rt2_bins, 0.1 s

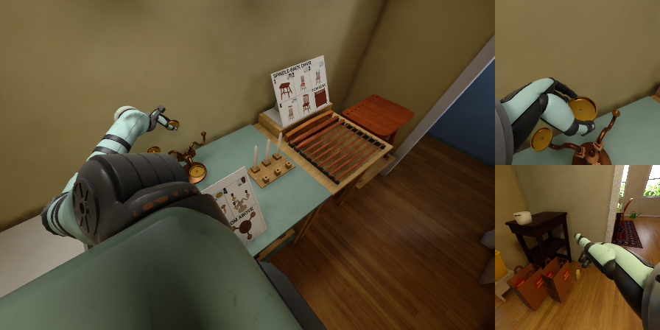R 277 -706 338, 74 6 -67, 8 -100 0, 0, tips 54 81 67, 19 68 88, 4 70 94. L 151 738 300, 62 -1 -78, -1 -100 1, 32, tips 14 -13 104, 12 -77 106, 5 -38 53. Base. Head 54 50. Camera 36 63 786, 37 52 -77, 81 -59 0

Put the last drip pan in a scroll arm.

0 128 128 128 128 128 128 255 128 128 128 128 128 128 128 128 128 145 133 116 128 128 128 199 128 128 128 128 128 128 128 128 128 128 128 128 128 128
